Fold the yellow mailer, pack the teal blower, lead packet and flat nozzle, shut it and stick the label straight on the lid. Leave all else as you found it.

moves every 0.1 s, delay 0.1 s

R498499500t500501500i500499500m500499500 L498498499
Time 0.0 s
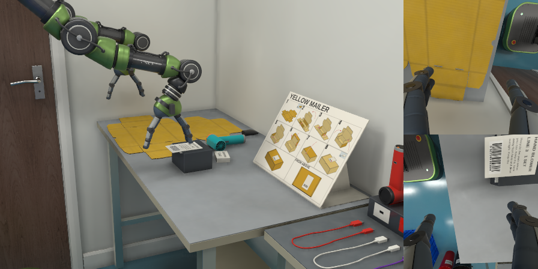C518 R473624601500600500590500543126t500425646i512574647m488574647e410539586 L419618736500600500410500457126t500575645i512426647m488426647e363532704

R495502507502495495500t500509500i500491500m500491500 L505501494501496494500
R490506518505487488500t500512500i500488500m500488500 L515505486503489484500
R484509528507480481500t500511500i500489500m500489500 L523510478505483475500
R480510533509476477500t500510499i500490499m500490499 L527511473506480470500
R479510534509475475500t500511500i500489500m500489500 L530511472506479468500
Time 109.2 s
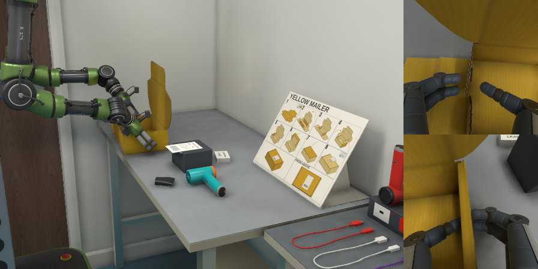C518 R453654671562577517529498404008t500484628i512509630m488509630e356584598 L430642731549586515530499405040t500529629i512472630m488471631e318585706

R503500492t500501500i500500499 L489474508491501519500
R507501484i500499499 L498489513490501521500
R509500478 L502507519490501522500
R510500475 L502519522491501522500
R510500474m500499499 L500529523492501522500
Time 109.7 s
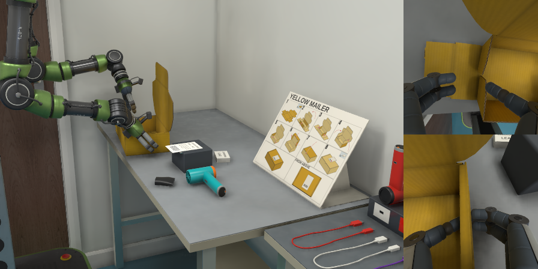C518 R456654664562577517529498404008t500484629i512509630m488508631e354583600 L427638737522598502529495405047t500532629i512468630m488468631e332585713

R510500474t500501500 L499535522493500520500
R510500473 L498539516495500515500
R510500474 L499538509
R510500474t500501500 L499527503499500504500
R509501475 L499514500
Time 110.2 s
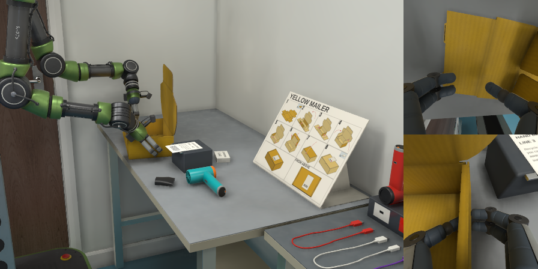C518 R461654654562576517529498404008t500483629i512508630m488508630e353583603 L426654743502600494530494405047t500532629i512468630m488468631e346582721

R506505482
R503509490t500501500i500500501m500500501
R501509496t500504500i500504501m500505501
Rt500505500
R500506499t500507499
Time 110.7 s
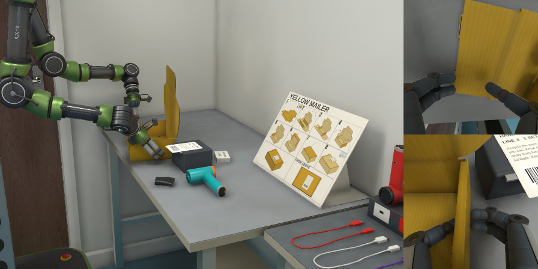C518 R462655649562577517529498404011t500482631i512511631m488511631e354584605 L426655743501600495530494405047t500532630i512468630m488468631e346582721

hold
Rt500507498
Rt500508498
hold
Rt500508497 L500499498
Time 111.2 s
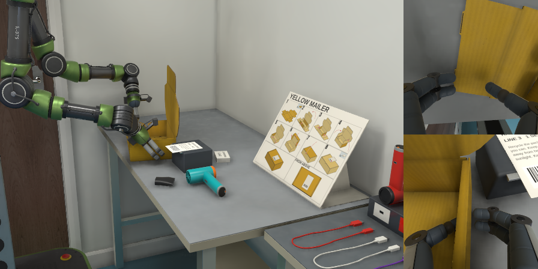C518 R462655650561577518529499404010t500485631i512512631m488512631e354584605 L426655743501600495530494405047t500532630i512468630m488468631e346582721

L500498498
hold
Rt500507497 L501499498
Rt500507496
hold
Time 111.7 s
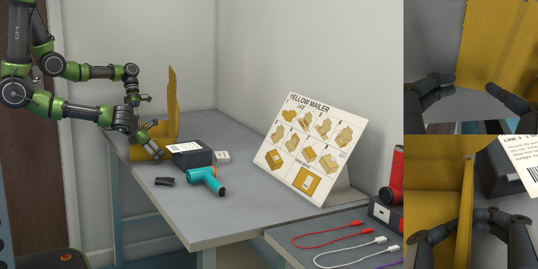C518 R462655650561577518529499404009t500486630i512512631m488513631e354584605 L426655743501600495530494405047t500532630i512468630m488468631e346582721

L500499499
hold
R500502498 L503499500501501500500
R500496498 L509499503501503500500
R500494499500503498500 L515499505501505500500
R499494501500507498500 L518499506500506500500
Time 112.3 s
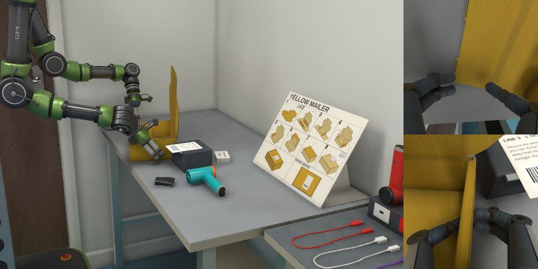C518 R462655649561577517529498404008t500488630i512513631m488513631e353584605 L428655743501600495528495404047t500532630i512468630m488468631e349581722

R498496503501510499500t500504497 L518499506500506499500
R497498503501511499500i500499499 L517499506500506499500
R498502503501509499500t500503497 L517499507500506499500
R499508501i500498499 L518498507500506500500
R499510500t500502497i500498499 L515499506500505500500
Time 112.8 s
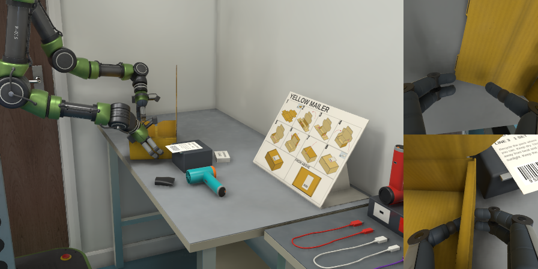C518 R462654650563577511517500402008t500488629i512514631m488513631e352583603 L436654746502600495520495402047t500532630i512468630m488468631e359577727

R500507499
Rt500502498i500498499
Rt500502499i500498499
hold
hold
Rt500502500
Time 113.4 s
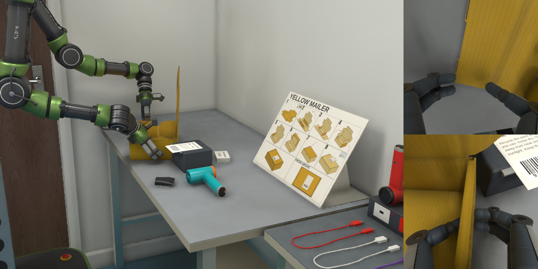C518 R462655650563577511517500401008t500487629i512513631m488513631e352583603 L439654747501600495516495401047t500532630i512468630m488468631e362575729

Rt500501500
R499505500 L499500500
Ri500498500
Rt500501500
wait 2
Rt500501500 L513500502501504498500
L526501504501508497500
Rt500501500i500497499 L537502506502512495500
Rt500501500 L538504505502512494500
R499501500t500500501 L527509503502509493500
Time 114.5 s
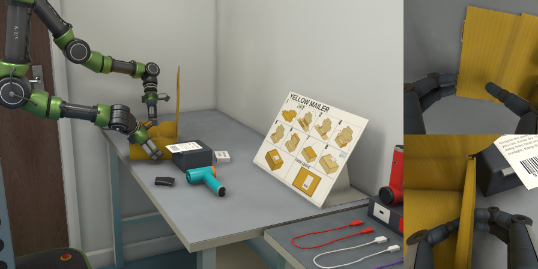C518 R462655650563577511517500401008t500487629i512513631m488513631e352583603 L449655749506600496505496400047t500532630i512468630m488468631e374567733

R499498500499501498500t500500501 L514514499501505494500
Rt500500499 L504513494
Rt500500499 L500506491499500499500
R499499500499498499500i500498499 L492501491498498502500
R499499500499496499500 L483501493497496505500
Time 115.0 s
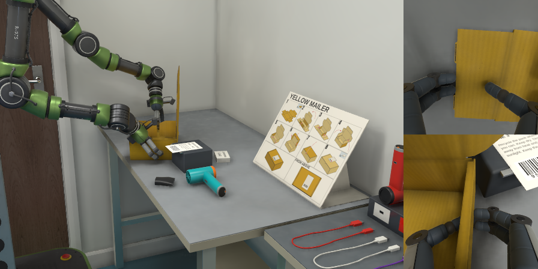C518 R462655650563577510516500401009t500486630i512512631m488513631e352583603 L453659747510599496501496400047t500532629i512468630m488468631e378564734

R500500500499493499500 L474501494496493506500m500501500
R500500500500492499500 L469501494496491506500i500502500m500502500
R499500500500491499500t500501499 L465501493497490505500m500503500
R498500500500491499500i500497498 L465501492498490505500
R499500500500491499500 L468501491498491503500i500503500m500504500
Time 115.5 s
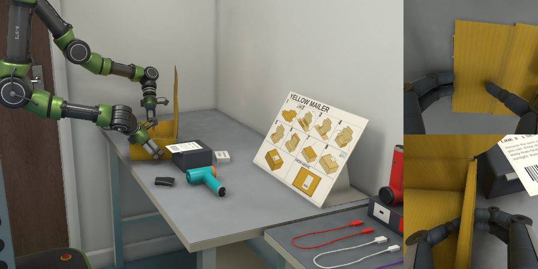C518 R462655650562576517528499404009t500486629i512513631m488513631e353583604 L442659746503600493513493401048t500532629i512467631m488467630e366573730

R499500500500493500500 L473501492498492502500
R500503500500495500500t500501500 L481501493
R500506500 Li500504500m500505500
hold
R499506500t500501500
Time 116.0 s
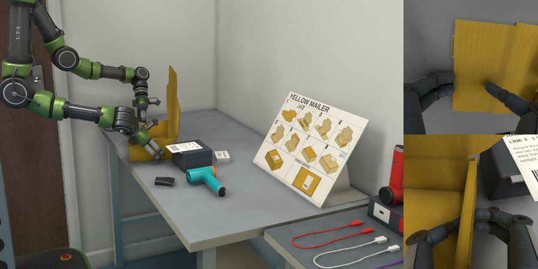C518 R462655650560577522535500406009t500486629i512513630m488513631e355584606 L435659744502600492520492402048t500532629i512467631m488467631e358577727

Lm500506499
Li500505499
hold
L498501498m500506499
L502501502499500500500
Ri500496499 L505501505498501500500i500505499m500506499
R499504501 L507501501m500506499
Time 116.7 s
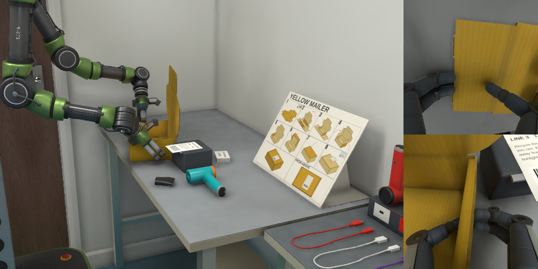C518 R462656650559577522535500406009t500487630i512513630m488513631e355584606 L435659745502600492519491402046t500532629i512469630m488469630e360576728

L506500494
L504500490499501500500i500501500m500503500
L502499489m500503500
L501496492497501499500
L501492494494500499500m500507499
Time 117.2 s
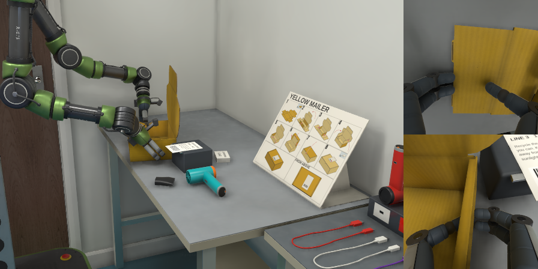C518 R462655650559577522535500406009t500487630i512513631m488513631e355584606 L437659744502600491518490402049t500532629i512466631m488466631e361575728

L501487495490500498500i500508498m500509498
L501482494488500498500m500510497
L501478492488500498500i500510497m500511497
L501475489489501498500i500511497m500512497
Ri500495498 L501473484489501498500i500512496m500513496
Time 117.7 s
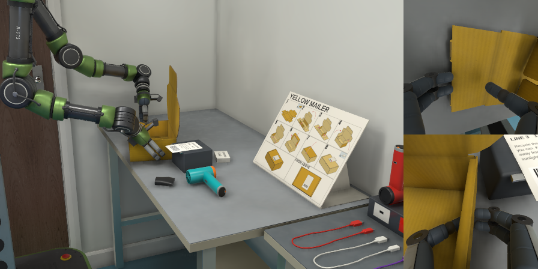C518 R462655650559577522535500406009t500487630i512513631m488513631e355584606 L438652743505597478518477404051t500532629i512464632m488464632e361575731

L502474480489501498500m500514496
L503476473489500498500i500512497
Ri500494498 L504480471490500499500m500512498
Rt500500499 L502485482495500500500m500508500
L498491500500500501500i500501502m500503502
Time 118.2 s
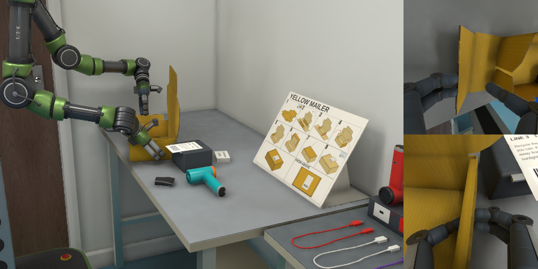C518 R462656650559577522535500406009t500487630i512513631m488513631e355584606 L439641735507593465517464408039t500532630i512476627m488476627e359576729

L495504518504500501500i500497503m500497503
L493517530504500500500i500493503m500492503
Rt500501500 L493529533503500500500i500493502m500492502
L493534531502500500500m500494501
L496535521
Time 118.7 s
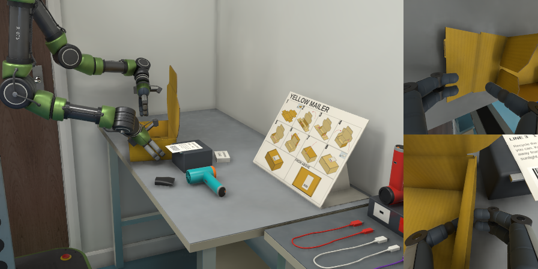C518 R462656650560577522535500406009t500486629i512512631m488513631e355584606 L437646743506595469517468407044t500532630i512471631m488471631e362574734

L498534508
L501524491
L503511477499500499500
L505497468498500495500
L505489464497500490500
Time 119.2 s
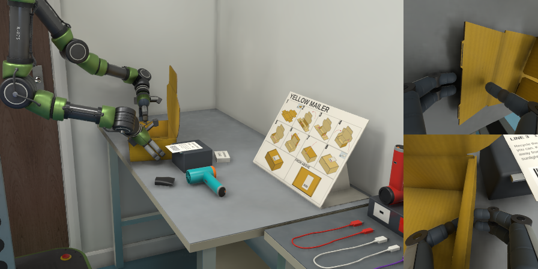C518 R462656650559577522535500406009t500486629i512512631m488513631e355584606 L437657743507595469517468407046t500532630i512469631m488469631e365572734

Rt500502500i500496498 L504486465498500487500
L503483467500500486500
L502478473503500486500
Rt500501500 L501472476506500487500i500501499
L501468476507499491500
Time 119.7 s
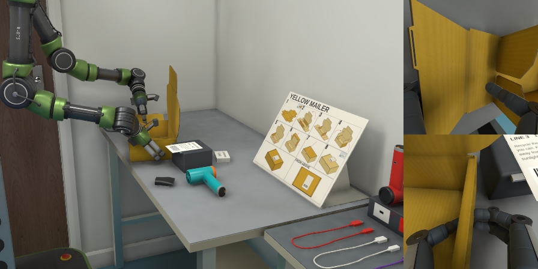C518 R462656650559577523535500406009t500487630i512513631m488513631e355584606 L440650730524592469511466407048t500532630i512467631m488468631e350581723

L502467473507499495500i500503499
L504469469506499498500
L505473465505499500500i500504499
L506478463503499500500m500501499
Rt500501499 L505484462
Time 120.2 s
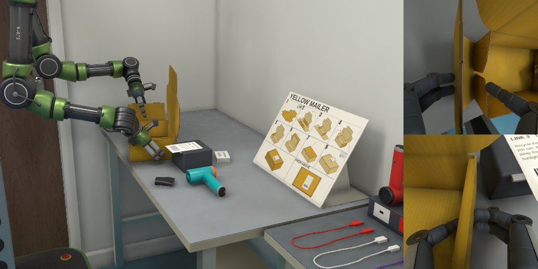C518 R462656650559577523535500406009t500487630i512512631m488513631e355584606 L441637718530593479510475404047t500532630i512468630m488468631e342583715

L505490464m500502500
L505495466m500502500
L505498469498500500500i500500501
L504500472i500499501m500502500
L503500481m500502500
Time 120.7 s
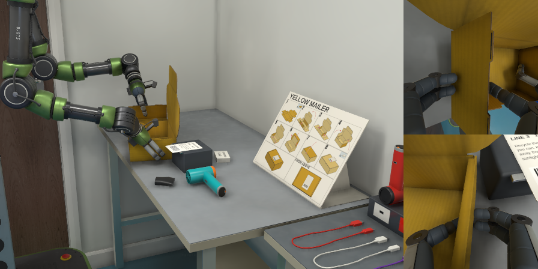C518 R462656650559577523535500406009t500486629i512512630m488513631e355584606 L444633703529593479511475404047t500532630i512470630m488466631e342584712

L501501489i500499500m500506500
Lm500508500
Lm500508500
Lm500507500
Lm500506500
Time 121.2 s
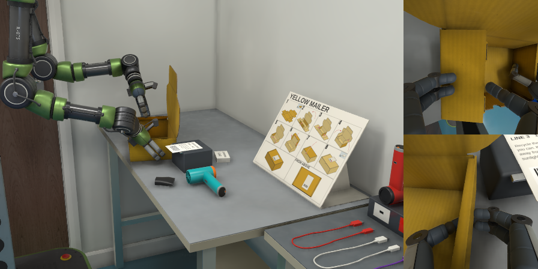C518 R462656650559577523535500406009t500486629i512512630m488513631e355584606 L444633699529593479511475404047t500533630i512469631m488468630e342584712

hold
hold
L500489517500500498500
L501478535500500497500m500502501
L502470551500500495500m500500501
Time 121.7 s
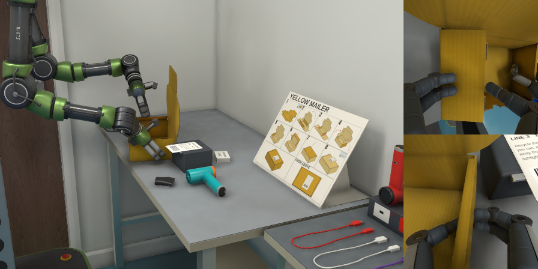C518 R462656650559577523535500406009t500486629i512512630m488513631e355584606 L444631702530593478510474404044t500533630i512469631m488473630e342584713

L501471557501500496500m500498501
L499481560501500496500
L498491562502500497500m500498500
L496501563502500498500m500498500
L495506563503499499500m500498500
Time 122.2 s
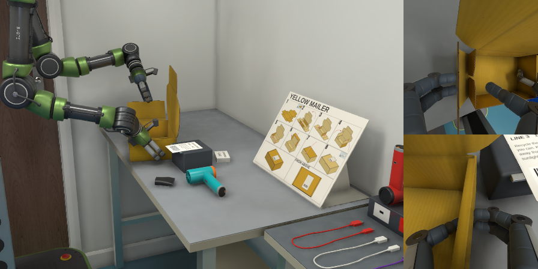C518 R462656650559577522535500406009t500486629i512512630m488513631e355584606 L445623726536591479509475404046t500533630i512469631m488471631e346582719

L495509563503499499500
L495509559
Ri500497499 L496506542
L497503522
hold
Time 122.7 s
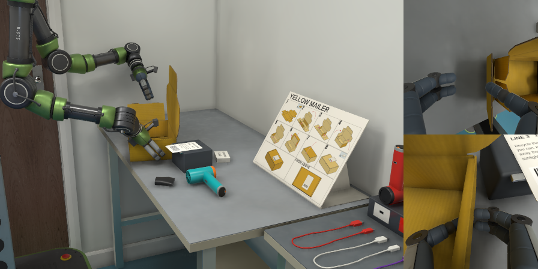C518 R462656650559577523535500406009t500486629i512512631m488513631e355584606 L443626750537591482509477403046t500533630i512469631m488469631e351579728

L499500500501500500500
hold
L500503499
L500519500
L501535497498500499500
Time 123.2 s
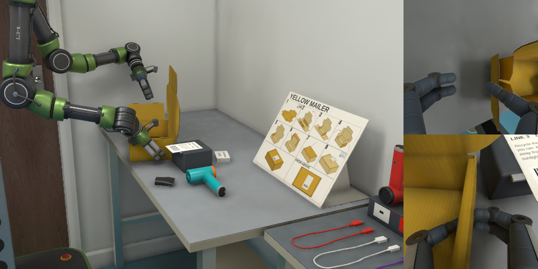C518 R462656650559577523535500406009t500486629i512512631m488513631e355584606 L443627750537591482509478403046t500533630i512469631m488469631e351579728

L503533486495501499500
L506520473492502498500
L508505463491503498500
L508499459490504497500
L508499458490504497500
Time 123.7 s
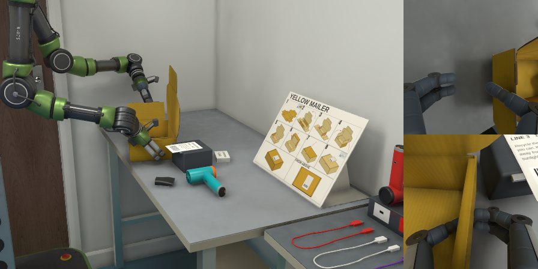C518 R462656650559577523535500406009t500486629i512512631m488513631e355584606 L446636741538589473506469405046t500532630i512469631m488469631e352579726

L508500458490504497500
L509501458492503495500
L509502458494503494500
L508505458495503492500
L508509460496503491500
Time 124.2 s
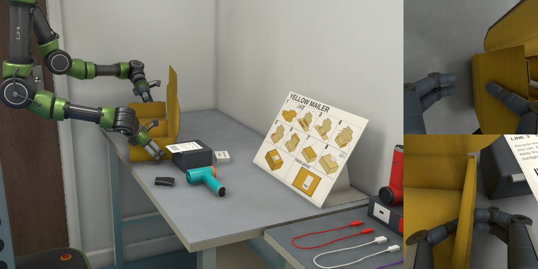C518 R462656650559577523535500406009t500486629i512512631m488513631e355584606 L450636723542582461499458409046t500532629i512469631m488469631e351580722

L508515464496502489500
L507519469498502488500
L501520478503499489500t500503501
Rt500501500 L495518486510495491500
L491514492516491492500t500502501
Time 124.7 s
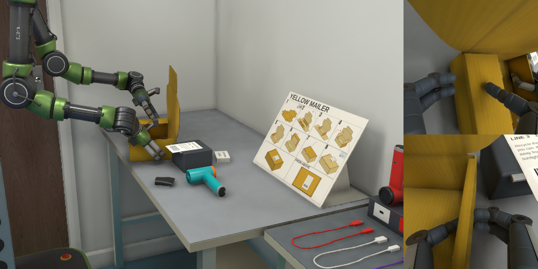C518 R462656650559577523535500406009t500486629i512512630m488513631e355584606 L453642710553574458490457410046t500532629i512469631m488469631e347582718

L489512494520488493500t500501501
L493512497520486493500
L497513499519486494500
L500509501514490495500
Ri500498499 L500505501
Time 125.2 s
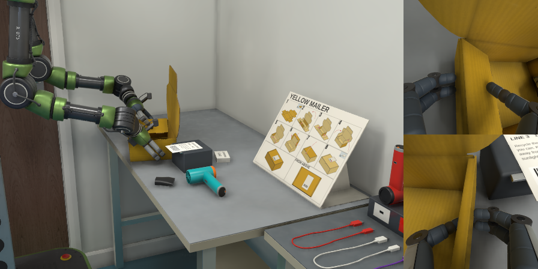C518 R462656650559577523535500406009t500486630i512512631m488513631e355584606 L450648708565576489504482402048t500534630i512469631m488469631e333585711

Lt500499501
Lt500499500
Lt500499500
Rt500501499 Lt500499500
Lt500499500
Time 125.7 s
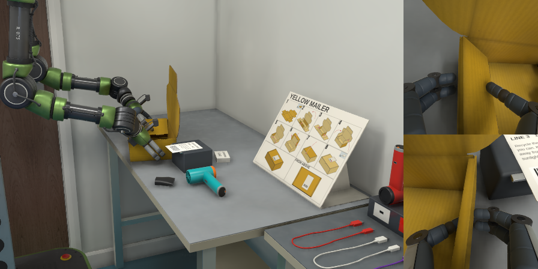C518 R462656650559577523535500406009t500486630i512512631m488513631e355584606 L450649709566575494506486401047t500533630i512469631m488469631e332585710

Lt500500501i500502500m500502500
L501502503502498501500t500501500i500505500m500505500
L501504505506495501500i500505500m500505500
L502506506508494501500i500505500m500505500
L501506504507494501500i500505500m500505500
L501505504505496501500i500505500m500505500
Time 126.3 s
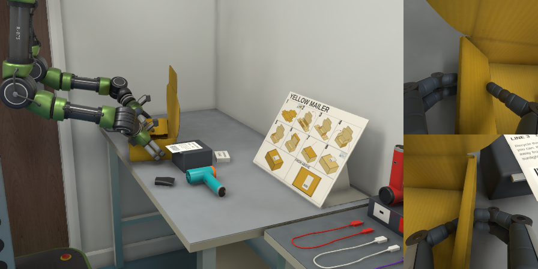C518 R462656650559577523535500406009t500486629i512512630m488513631e355584606 L451650710565576502511492401042t500534630i512474631m488475631e331585710

L500505504504497501500i500505500m500505500
L499505505503498501500i500505500m500505500
Rt500502500 L499505505502498500500i500505500m500505500
L499505505502498500500i500505500m500505500
L499505505i500505500m500505500
